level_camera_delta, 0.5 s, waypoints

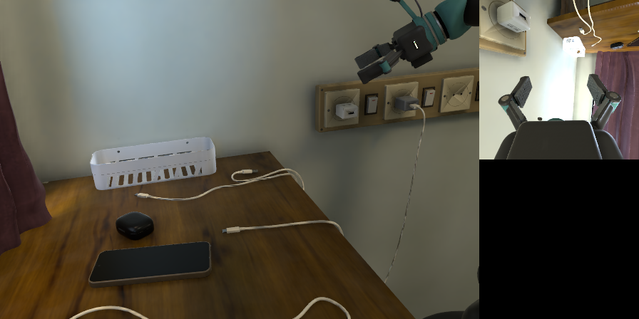R 225 156 835, -84 50 22, -20 8 -98, 96. Camera 1100, -2 37 93, 100 6 0

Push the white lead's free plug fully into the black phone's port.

R500500500538478490500
